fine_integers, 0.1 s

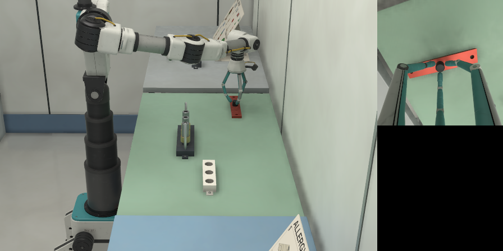R 605 170 37, 0 1 -100, -71 -70 -1, 30, tips 0 -21 199, 19 11 199, -19 11 199. Base. Camera 385 -2270 1109, 0 90 -44, 100 0 0
60533,17015,3709,-28911,12120,41,3046,0,-2142,19947,1875,1087,19928,-1890,1088,19929,0,0,0

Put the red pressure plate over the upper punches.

60577,17040,2807,-28905,12117,30,2293,0,-1642,19947,1475,887,19928,-1490,888,19929,3,-15,1
